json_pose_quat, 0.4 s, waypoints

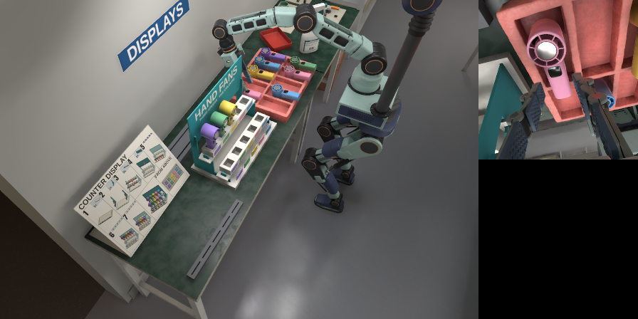R 529 235 114, -44 -1 -90, 1 -100 0, 45. Base. Camera -24 1387 1266, 27 -52 -81, -89 -45 0
{"arm": {"position": [0.529, 0.235, 0.114], "rotation": [0.003, 0.974, 0.006, -0.228], "gripper": 0.045}, "base": [0.000, 0.000, 0.000]}

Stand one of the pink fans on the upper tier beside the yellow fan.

{"arm": {"position": [0.517, 0.236, 0.087], "rotation": [0.007, 0.975, 0.005, -0.223]}}
